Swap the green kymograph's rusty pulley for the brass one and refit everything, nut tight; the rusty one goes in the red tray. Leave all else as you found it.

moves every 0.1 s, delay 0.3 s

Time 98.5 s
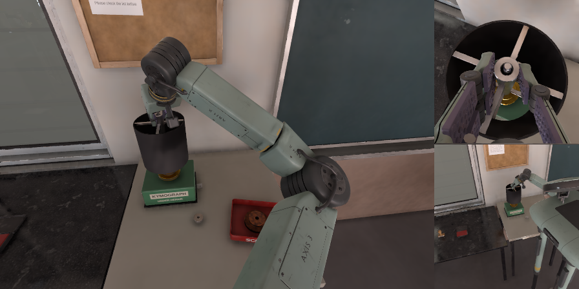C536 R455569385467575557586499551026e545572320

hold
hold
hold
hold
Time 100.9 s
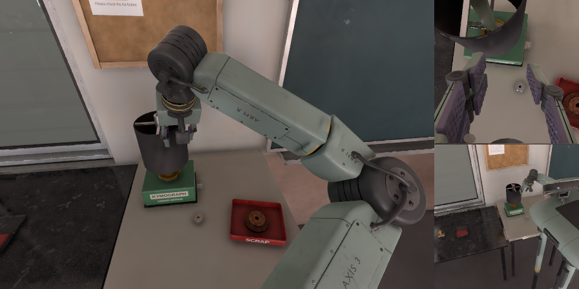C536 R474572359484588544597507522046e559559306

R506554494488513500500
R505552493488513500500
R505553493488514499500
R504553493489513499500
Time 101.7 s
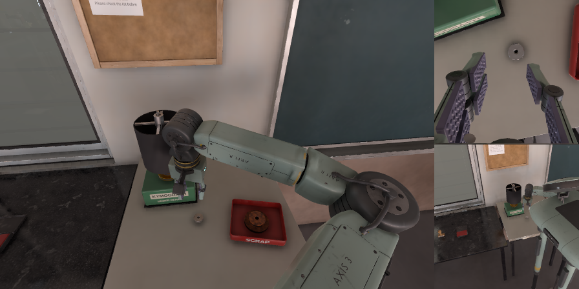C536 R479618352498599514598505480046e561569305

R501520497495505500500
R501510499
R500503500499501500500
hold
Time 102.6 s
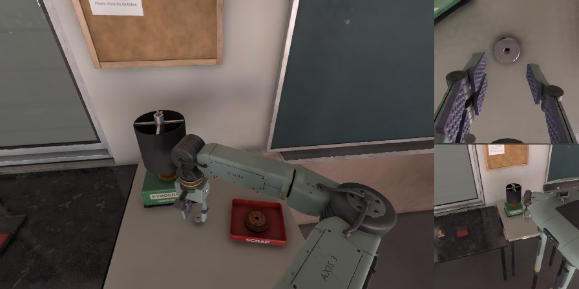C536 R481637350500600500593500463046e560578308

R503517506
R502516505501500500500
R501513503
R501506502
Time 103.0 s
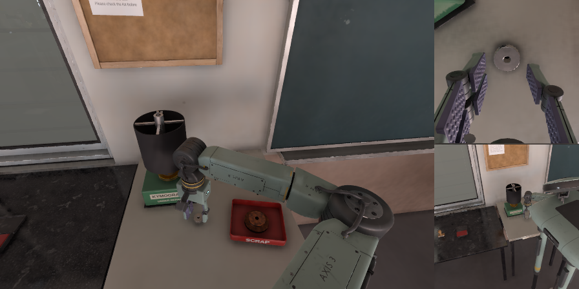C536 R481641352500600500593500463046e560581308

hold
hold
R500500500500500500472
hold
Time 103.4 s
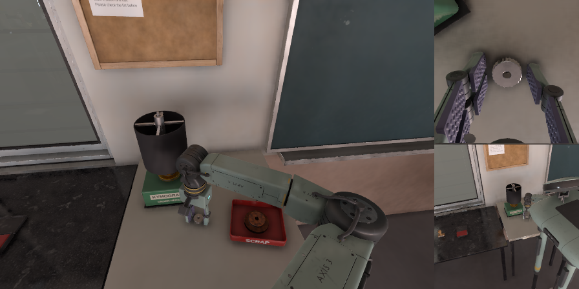C536 R482647353500600500593500463046e560585307

hold
hold
hold
hold
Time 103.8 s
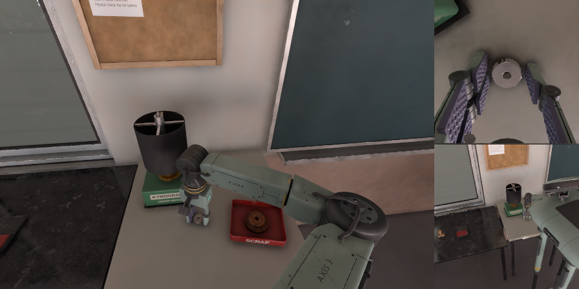C536 R482647353500600500593500463039e560585307

hold
hold
hold
hold
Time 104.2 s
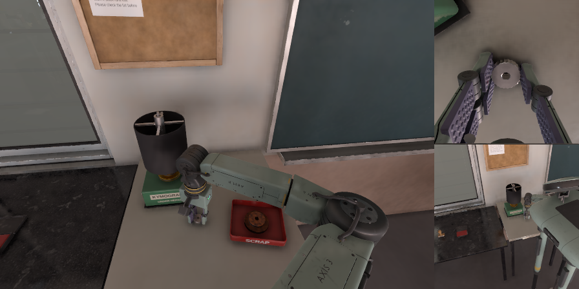C536 R482647353500600500593500463029e560585307

R500491500
R500482500
R499473501500499500500
R498466503500498500500
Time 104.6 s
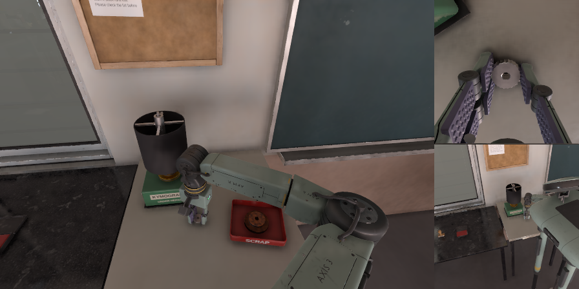C536 R482646353500600500593500463029e560585307

R496458504500496500500
R495453505500495500500
R495450506500494500500
R495452507499494500500e491469504
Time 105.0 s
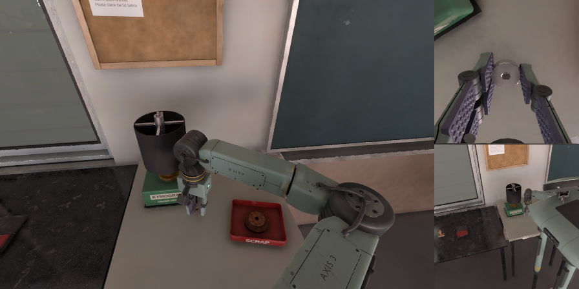C536 R481633354500600501594500466029e560579308

R495451507499494500500e489461502
R495449506500494500500e487463502
R495450506501494500500e488474503
R495452506500494500500e486477504
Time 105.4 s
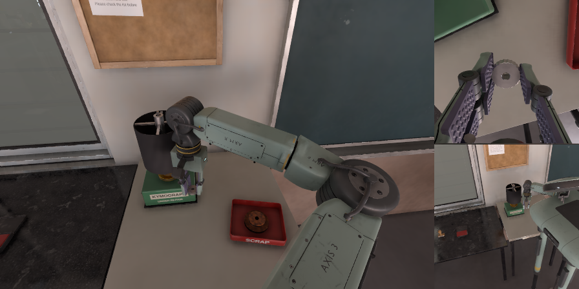C536 R479611357500600500597500474029e556566310

R495451507500495500500e484476504
R494450506500495500500
R495451506500494500500
R495452507500494499500
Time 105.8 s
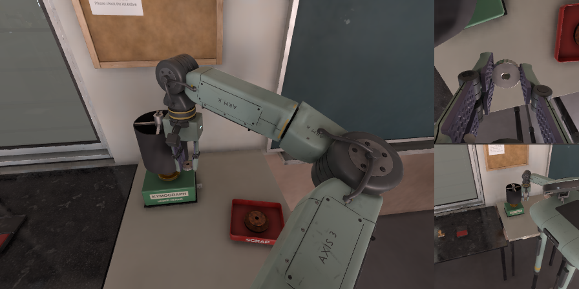C536 R477589360500600500599501483029e551553311

R493455509500494499500
R490461512501494500500
R483473521501495500500
R477485529500495500500
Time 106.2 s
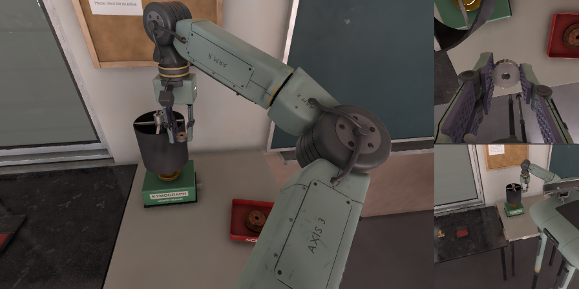C536 R474567362500600500600500492029e543542313

R471494536500494500500
R470499538501494500500
R472501535502495499500
R477502529502496500500
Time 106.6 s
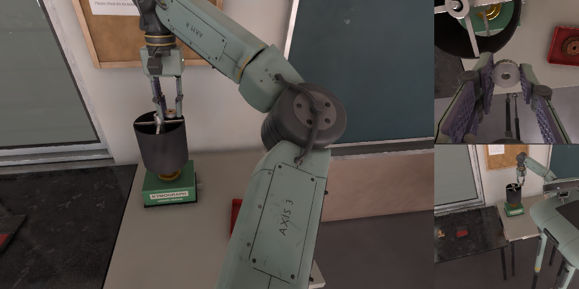C536 R466556372499600499600501501029e529537318

R485505519
R493509510501499500500
R498507505
hold
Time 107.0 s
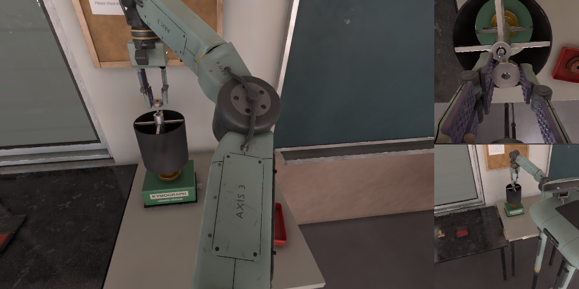C536 R455556386499600499600501508029e509536325

hold
hold
R500504500
R500508500
R500508500
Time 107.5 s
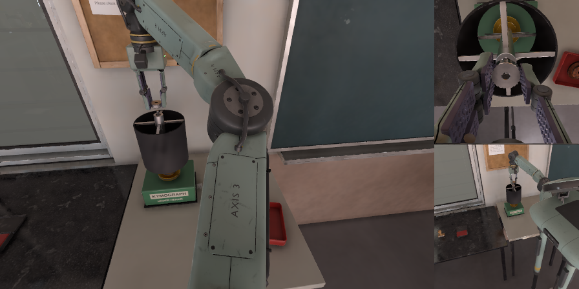C536 R454558388499600500600501508029e506538326

R500507500
R500506500
R500506500500503500500
R499504500500520500500
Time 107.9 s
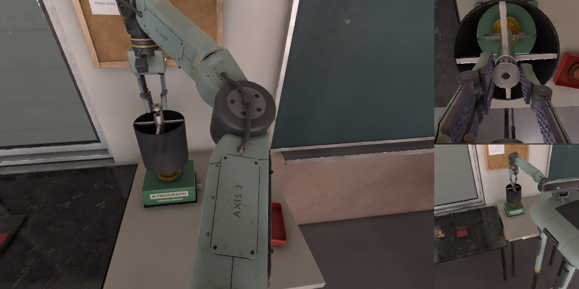C536 R454561387500600500600500508029e508539326

R500501500500539500500
R500501500500550500500
R500501500500555500500
R500501500500555500500
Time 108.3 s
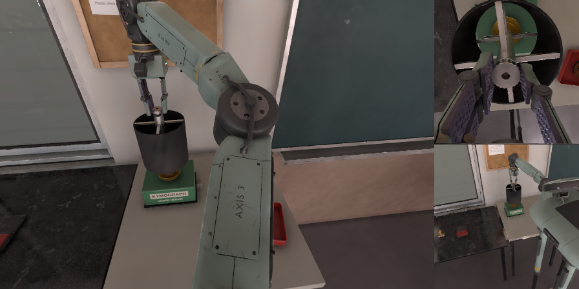C536 R454563388500600500600500495029e509540326

R499501501500555500500e500491495
R499501501500556500500
R500501501500556500500
R500501501500555500500
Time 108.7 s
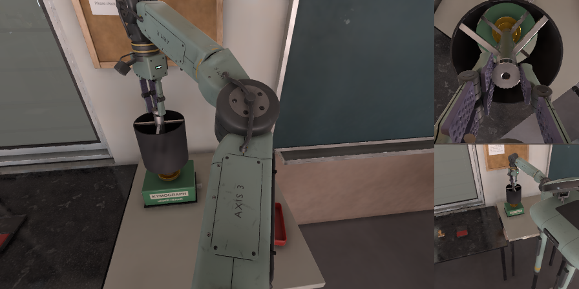C536 R454563387500600500568500426029e509538325

R500501501500555500500
R500501501500556500500
R500501501500555500500
R500501502500555500500
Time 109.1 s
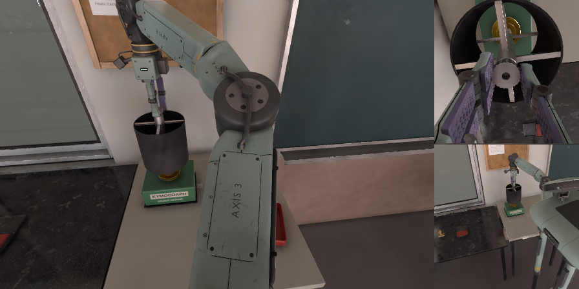C536 R454564387500600500491500400029e509534323

R500501502500555500500e499500500
R500501502500555500500
R501501501500556500500
R501501501500555500500e501502501
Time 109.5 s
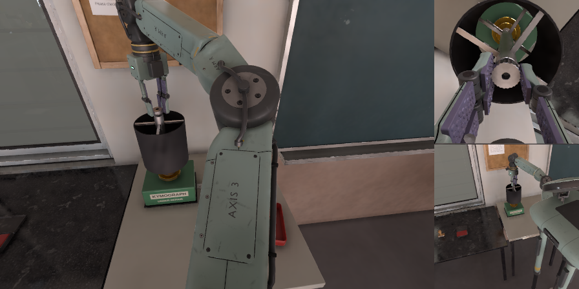C536 R454564387500600499420500441029e508532322

R501501501500555500500
R501501501500556500500e501500500
R501501501500555499500e502504501
R501501501500555500500
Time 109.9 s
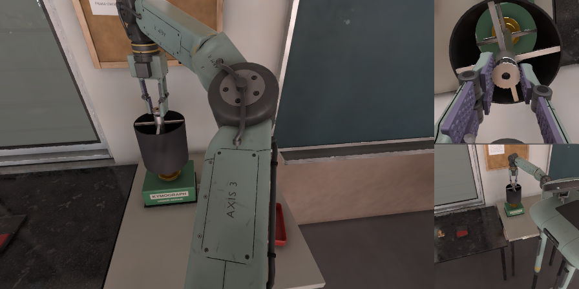C536 R453563387500600499402500519029e508531322

R501501501500555500500
R501501500500555499500e501501500
R501501500500555500500
R501501500500552500500
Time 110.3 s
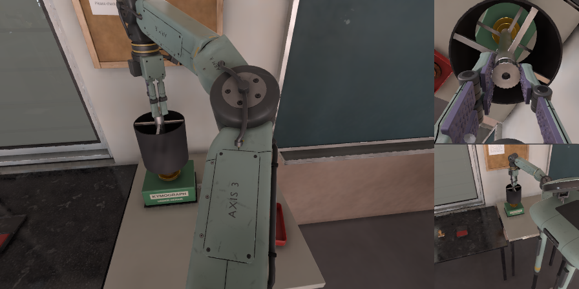C536 R453564387499600500450500586029e509532322

R501501500500547500500
R501501500499529500500
hold
R501501500500501500500
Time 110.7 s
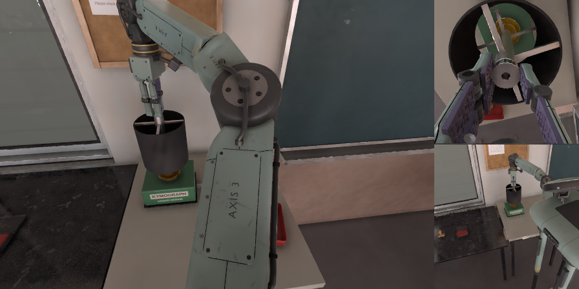C536 R453564388499600500528500596029e509530321

hold
hold
R500501500500480499510
R500501500500459499500
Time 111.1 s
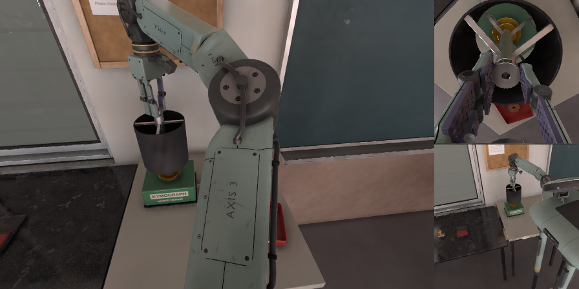C536 R454564388499600500552500586029e509529320

R501501500500448500500
R500499500500445500500
R500499499500446500500
R499500499500445500500
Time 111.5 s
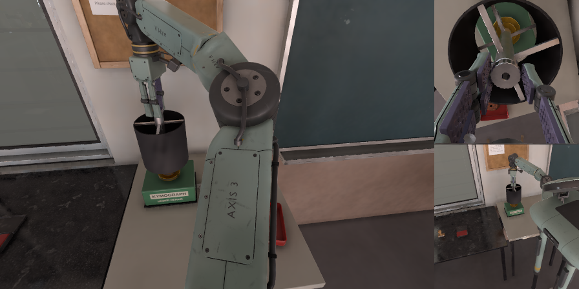C536 R454564388500600500514500599038e509531321

R500500500500445500500
R500500500500444500500
R500500500500445500500
R500500500500445499500
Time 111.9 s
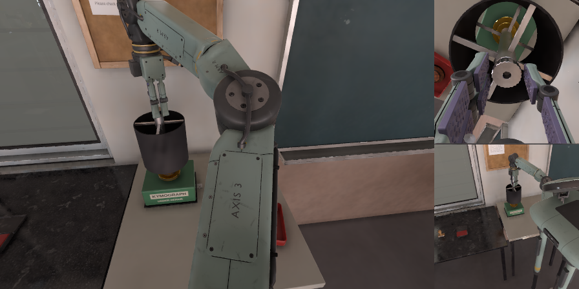C536 R454564387499600500437500578039e509534323

R500500500500444499500
R499500500500445500500
R500500500500444500500
R500500500500445500500
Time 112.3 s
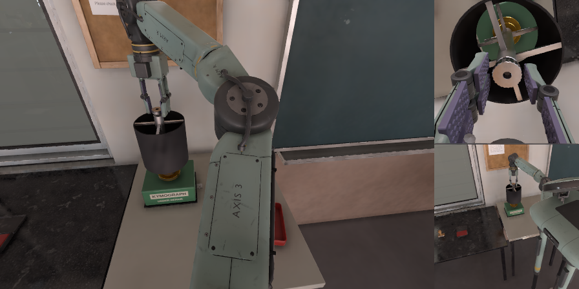C536 R454564387500600499400500505039e509536325

R500500500500444500500
R499500500500446500500
R500500500500446500500
R500499500500444500500
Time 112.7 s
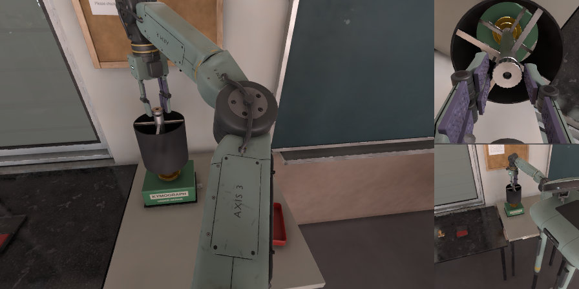C536 R454564387500600500430500429039e509539326

R500499500500444500500
R499500500500444500500
R500501500500445499500
R500501500500446499500
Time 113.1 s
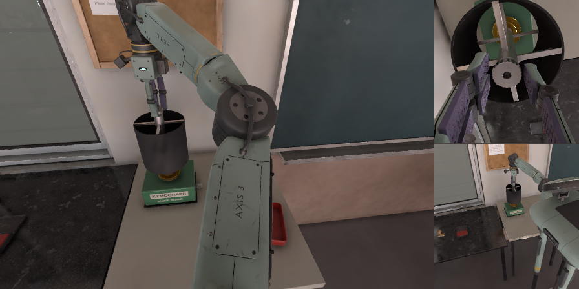C536 R454563387500600500506500400039e509541327

R500500500500444500500
R500499500500445500500
R500500500500445500500e501498499
R500500500500445500481
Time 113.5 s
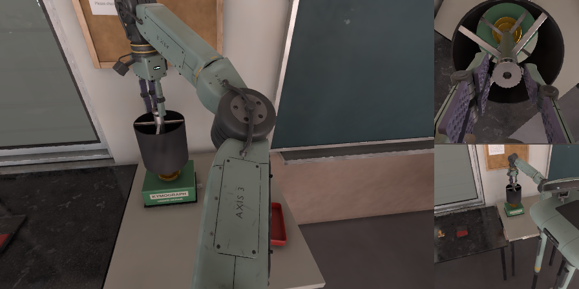C536 R453564387500600501578500437039e508542328

R501500500500447500500
R500500500500457500500
R499500500500490500500e500497499
R499500500500526500500
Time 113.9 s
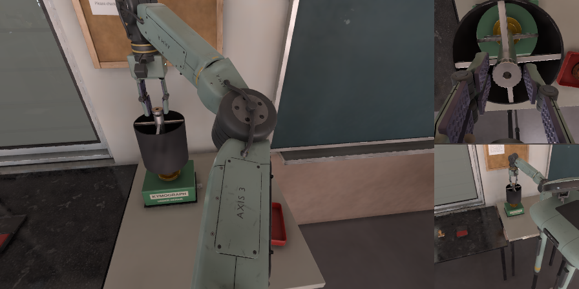C536 R454563387500600501599500514036e509542328

R499500500500546500500
R499500500500553500500
R499500500500555500500
R499500500500555500500
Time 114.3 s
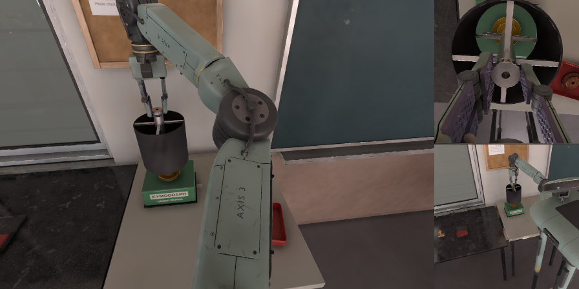C536 R454564387500600501599500513029e509542327

R499500500500555500500
R499500501500555500500
R499500501500555500500
R499500501500556500500
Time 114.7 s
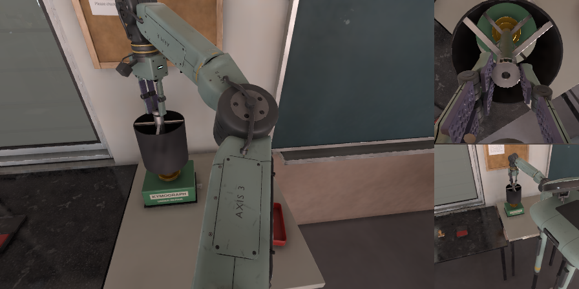C536 R454564387500600500576500435029e509540327

R499500501501555500500
R499500501501555500500
R500500501500555500500
R500500501500556500500
